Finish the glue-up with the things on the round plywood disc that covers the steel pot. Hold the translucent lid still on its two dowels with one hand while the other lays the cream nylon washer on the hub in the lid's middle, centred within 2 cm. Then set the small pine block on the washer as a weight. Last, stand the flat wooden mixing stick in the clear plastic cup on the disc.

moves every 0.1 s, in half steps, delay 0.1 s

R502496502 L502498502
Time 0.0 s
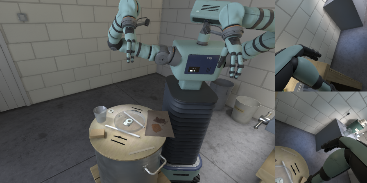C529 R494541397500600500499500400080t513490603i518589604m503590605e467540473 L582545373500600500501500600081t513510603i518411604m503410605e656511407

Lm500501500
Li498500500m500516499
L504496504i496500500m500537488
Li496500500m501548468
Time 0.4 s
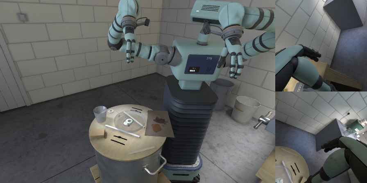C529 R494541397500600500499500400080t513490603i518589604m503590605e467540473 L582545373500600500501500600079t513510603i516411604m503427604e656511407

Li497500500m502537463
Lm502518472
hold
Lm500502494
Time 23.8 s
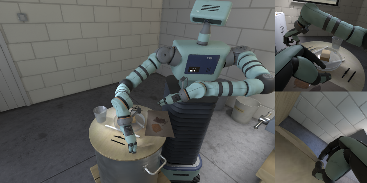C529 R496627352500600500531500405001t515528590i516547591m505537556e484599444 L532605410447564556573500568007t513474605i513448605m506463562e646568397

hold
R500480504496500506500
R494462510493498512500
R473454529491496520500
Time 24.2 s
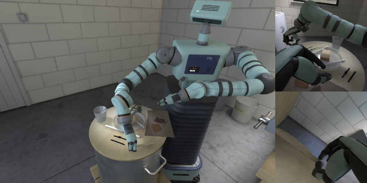C529 R495623352495600498532499405001t514528590i516547591m505537555e482597445 L532605410447564556573500568007t513474605i513448605m506463562e646568397

R452452548489496523500e470486549
R439454557487496525500e469486561
R435456561487496527500e471484567
R433456561489496527500e475482567
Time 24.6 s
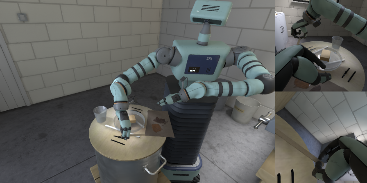C529 R483614362479597489535497406001t514528590i516547591m505537555e475593459 L532605410447564556573500568007t513474605i513448605m506463562e646568397

R433456561489496527500e481484567
R433456561487496527500e487490567
R433458561487496527500e493496566
R431458561489496525500e499502562
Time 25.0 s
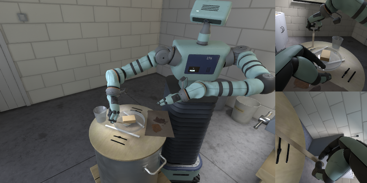C529 R467605375460589478539495408001t514528590i516547591m505537555e472591475 L532605410447564556573500568007t513474605i513448605m506463562e646569397

R431458561489498527500
R431458561487498527500
R431460561489496527500
R433460559489496527500
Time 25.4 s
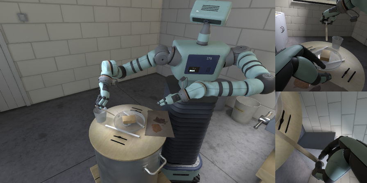C529 R449594389442575467544494410001t514528590i516547591m505537555e473592488 L532605411447564556573500568007t513474605i513448605m506463562e646568397

R439464555489498525500
R456480540491500518500
R475496525496500510500t501504498m500501499
R489500512498500506500
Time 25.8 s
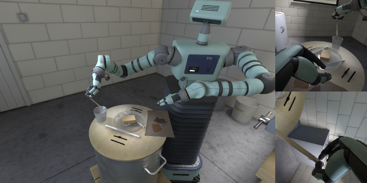C529 R439590398433564462546495411001t514528590i516547591m505537555e476595495 L532605411447564556573500568007t513474605i513448605m506463562e646568397

R498500504
R502498502
hold
hold
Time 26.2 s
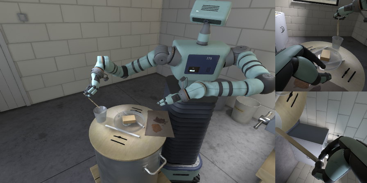C529 R438590398432563462546495411001t515528590i516547591m505538554e477596495 L532605410447564556573500568007t513474605i513448605m506463562e646568397

hold
R506512502504498498500e502506494
R508530504508496496500e506512498
R510548506506498496500
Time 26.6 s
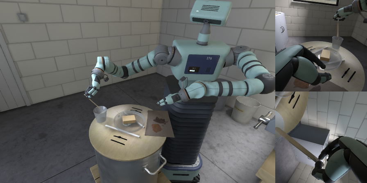C529 R439595399434566463547497412001t515528590i516547591m505538554e477597495 L532605410447564556573500568007t513474605i513448605m506463562e646568397

R510562506
R510560506
R510548506
R508532504
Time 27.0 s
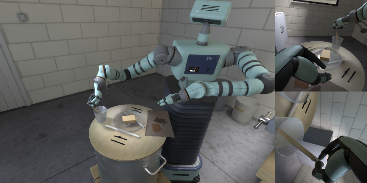C529 R441607400435566463547497412001t515528590i516547591m505538554e483604497 L532605411447564556573500568007t513474605i513448605m506463562e646568397

R506520502
R504508502
hold
hold
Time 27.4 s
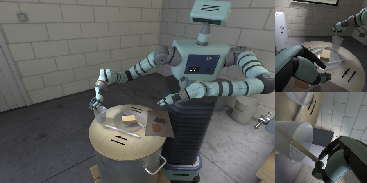C529 R441611400435566463547497412001t515528590i516547591m505538554e484606498 L532605410447564556573500568007t513474605i513448605m506463562e646568397

Rt501503499i500497499
R502496502t500501500i500499500
Rt500499500i500501500
Rt500498500i500502500
Rt500497500i500503500
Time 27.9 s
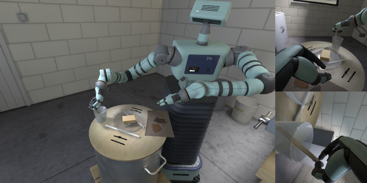C529 R441611400435566463547498412002t515528591i516547592m505538554e484606498 L532605410447564556573500568007t513474605i513448605m506463562e646568397

Rt499493501i499508500m500499503
Rt499495500i499508500m500500505
Rm500500505
Rm500500505
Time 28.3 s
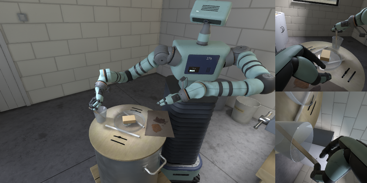C529 R441611400435566463547497412011t514522591i515555592m505537558e484606498 L532605411447564556573500568007t513474605i513448605m506463562e646568397

hold
R502494502
R508482506m500500501
R516466511t500498500i499503500e494490504
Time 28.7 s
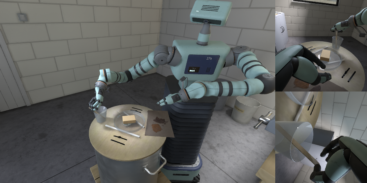C529 R441609400435566463547497412012t514522591i515556592m505537562e484605498 L532605410447564556573500568007t513474605i513448605m506463562e646568397

R525442515t499492501i498508500e486478507
R531424518t499491500i499511500e477464511
R533420518t499492500e475458511
R529422517t499495499e476456509
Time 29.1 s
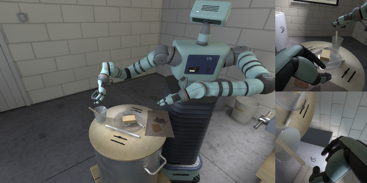C529 R447595403434566463547497412025t513514591i513566592m505537562e480598501 L532605411447564556573500568007t513474605i513448605m506463562e646568397

R521440515e482464505
R516460509t500499500e488476501
R510478504500498500500e494488500
Re498498498
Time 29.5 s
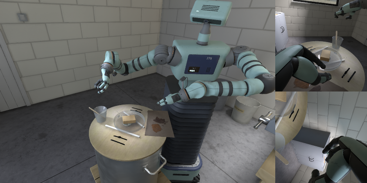C529 R451586405435566463547498412028t513511591i513568592m505537562e477592502 L532605411447564556573500568007t513474605i513448605m506463562e646568397

hold
hold
hold
hold
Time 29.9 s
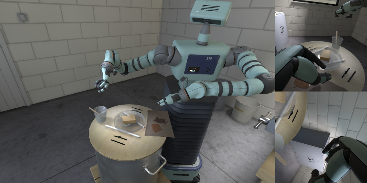C529 R451586405435566463548498412028t513511591i513568592m505537562e477592502 L532605410447564556573500568007t513474605i513448605m506463562e646568397

hold
hold
hold
hold
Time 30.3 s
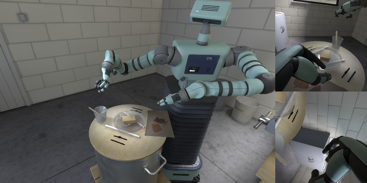C529 R451586405435566463548498412028t513511591i513568592m505537562e477592502 L532605410447564556573500568007t513474605i513448605m506463562e646568397

done
